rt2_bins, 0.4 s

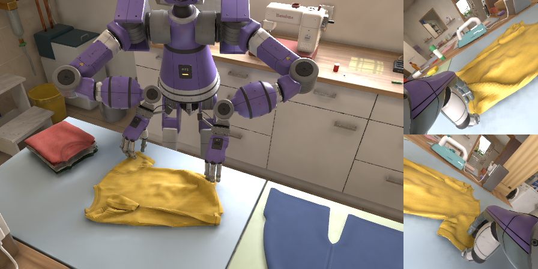R 343 -156 26, 5 -3 -100, 83 -56 6, 32, tips 15 23 124, 21 70 126, 4 70 126, -13 71 122. L 447 120 29, 6 -1 -100, -98 17 -6, 30, tips 15 -24 124, 21 -70 125, 4 -70 125, -13 -70 122. Base. Camera 1294 127 850, -79 -4 -61, -5 100 0

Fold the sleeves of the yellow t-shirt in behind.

0 128 128 120 128 128 128 171 128 128 128 128 128 128 128 128 128 128 128 128 130 127 117 128 128 128 174 128 128 128 128 128 128 128 128 128 128 128 128 128 128 128
